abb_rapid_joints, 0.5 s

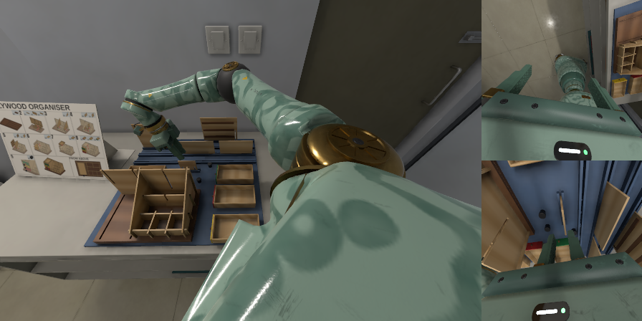R joints 100 42 -108 73 -123 116 -43, 519 -353 123, -28 -17 -95, 56 -83 -1, 24. L joints 142 48 -110 112 160 -113 97, 402 219 361, 0 0 -100, 0 -100 0, 110. Torso joints 325. Base. Head -62 46. Camera 109 -71 543, 33 -61 -72, -88 -48 0
T_ROB_R: MoveAbsJ [100.3,42.0,-107.7,72.5,-122.5,116.0,-43.1], vmax, fine, tool0;
T_ROB_R: g_MoveTo 24.0;
T_ROB_L: MoveAbsJ [142.5,47.8,-110.3,112.2,159.6,-113.5,97.1], vmax, fine, tool0;
T_ROB_L: g_MoveTo 110.0;
Set_torso [325.4];
Set_base [0.0,0.0,0.0];
Set_head [-61.6,45.8];

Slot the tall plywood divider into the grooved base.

T_ROB_R: MoveAbsJ [96.8,40.3,-107.2,68.0,-122.6,113.6,-40.0], vmax, fine, tool0;
T_ROB_L: MoveAbsJ [142.4,47.8,-110.3,112.1,159.6,-113.5,97.1], vmax, fine, tool0;
Set_base [-0.2,-0.1,0.0];
